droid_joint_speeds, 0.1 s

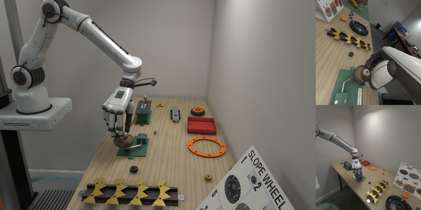R joints 8 27 103 -62 78 104, 563 -204 923, 1 0 -100, -37 -93 0, 36, tips 21 38 177, 34 95 178, 9 95 178, -14 57 94, -31 55 85. Torso joints 529. Base. Camera 744 -1102 1403, -3 93 -36, 100 4 1

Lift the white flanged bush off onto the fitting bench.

[0.00, 0.00, 0.00, 0.00, 0.00, 0.00, 0.90, 0.001, 0.022, 0.000, -0.010, -0.014, 0.001, 0.000, -0.022, 0.000, 0.000, 0.000, 0.000, 0.000, 0.000, 0.000, 0.000, 0.000, 0.000, 0.00]
